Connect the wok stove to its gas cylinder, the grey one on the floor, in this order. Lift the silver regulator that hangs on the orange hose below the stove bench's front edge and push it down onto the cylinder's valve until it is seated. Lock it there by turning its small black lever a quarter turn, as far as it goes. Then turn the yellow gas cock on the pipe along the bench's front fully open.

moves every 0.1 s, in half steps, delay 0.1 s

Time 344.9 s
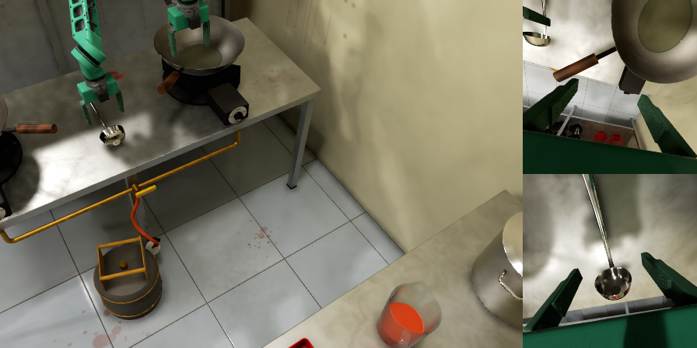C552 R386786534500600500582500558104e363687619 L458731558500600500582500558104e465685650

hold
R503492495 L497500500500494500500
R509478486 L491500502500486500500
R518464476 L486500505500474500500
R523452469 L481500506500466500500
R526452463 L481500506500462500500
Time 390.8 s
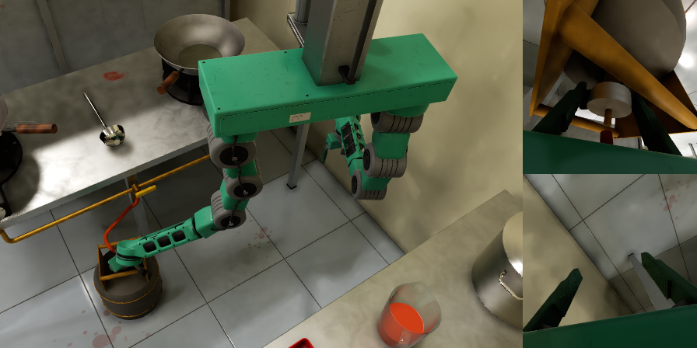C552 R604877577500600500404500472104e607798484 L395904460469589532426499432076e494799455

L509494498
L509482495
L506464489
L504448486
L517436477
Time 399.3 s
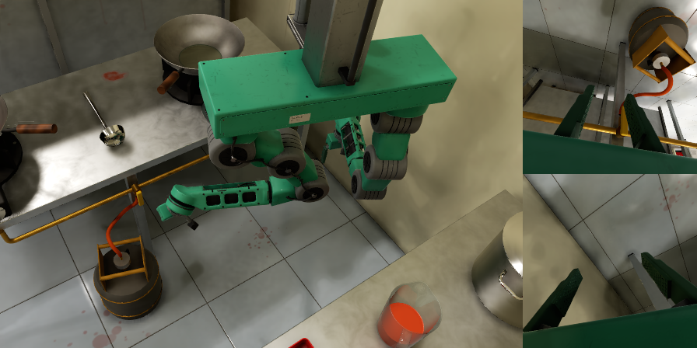C552 R604877578500600500404500472104e607798484 L446838473474588539417500444050e554770469

hold
L499500499
hold
hold
hold
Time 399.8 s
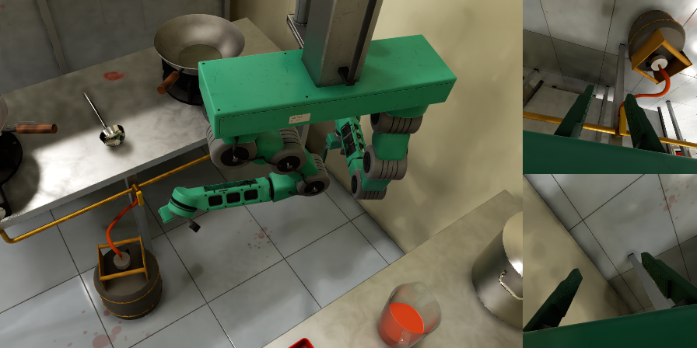C552 R604877577500600500404500472104e607798484 L446838472474588539417500444050e554770469

hold
hold
hold
hold
hold
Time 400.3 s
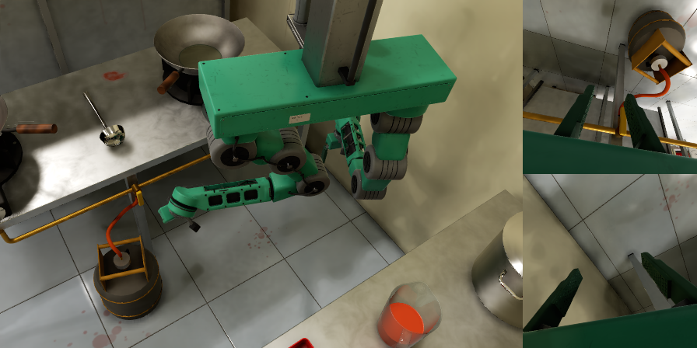C552 R604877577500600500404500472104e607798484 L446838472474588539417500444050e554770469

hold
hold
hold
hold
hold
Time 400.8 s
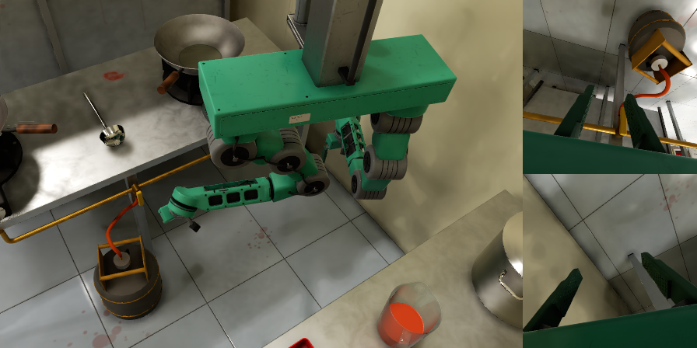C552 R604877577500600500404500472104e607798484 L446838472474588539417500444050e554770469

done
